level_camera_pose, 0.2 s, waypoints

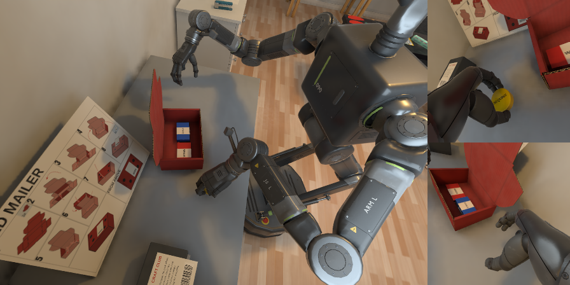R -47 606 725, 17 97 -19, -76 0 -65, 69, tips 14 5 125, 24 88 126, 6 89 125, -10 40 66, -22 39 59. L 60 693 280, -2 100 -1, 89 2 45, 44, tips 15 -15 124, 24 -74 125, 6 -74 125, -10 -42 58, -22 -41 53. Base. Camera 1503, 9 83 55, 99 -10 0
R488651431517597481424500435069t500500500i500500500m500500500r500500500l500500500 L515673320498600499589502545044t500500500i500500500m500500500r500500500l500500500 B500500500

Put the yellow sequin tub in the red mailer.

R488651431517597481424501435069r500500499 L515670320498600500589502545031t500493499i500503500m500504499r501500501l501501500 B499500500
